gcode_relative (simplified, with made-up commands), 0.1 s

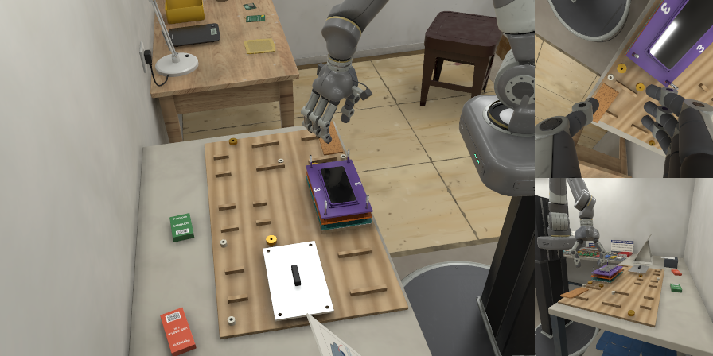R 465 -154 143, 9 -4 -100, 74 67 4, 77, tips 0 -55 176, 30 44 178, 0 45 178, -30 45 178. Base. Camera 560 1025 966, 6 -76 -65, -100 -2 -7

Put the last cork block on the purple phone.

G91 G1 X0.9 Y-15.0 Z-7.1 A-0.1 B-0.3 C-5.3 S73.7
M100 (thumb) 0.0 -8.2 0.0
M100 (middle) 0.0 1.5 0.0
M100 (ring) 0.0 0.9 0.0
